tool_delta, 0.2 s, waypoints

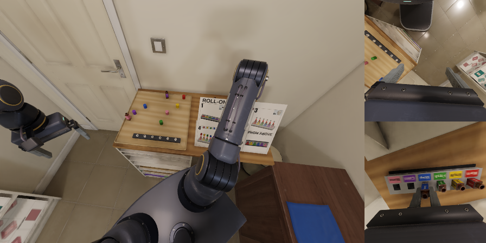R 365 654 614, 0 100 -1, -95 0 32, 20. L -391 415 191, 0 100 0, -82 0 -58, 110. Base. Head -35 55. Camera 739, 0 82 57, 100 0 0

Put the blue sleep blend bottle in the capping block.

R500500512500500500480 L500501500500500500500 B500500500 E502499
